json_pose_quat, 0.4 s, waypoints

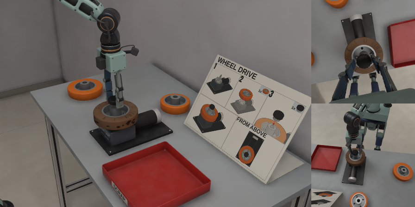R 558 -16 167, 1 0 -100, 20 -98 0, 59. Base. Camera 236 -1091 779, 36 79 -49, 91 -41 0
{"arm": {"position": [0.558, -0.016, 0.167], "rotation": [0.001, -0.995, -0.100, -0.004], "gripper": 0.059}, "base": [0.000, 0.000, 0.000]}

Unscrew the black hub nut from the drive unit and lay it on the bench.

{"arm": {"position": [0.558, -0.016, 0.168], "gripper": 0.036}}
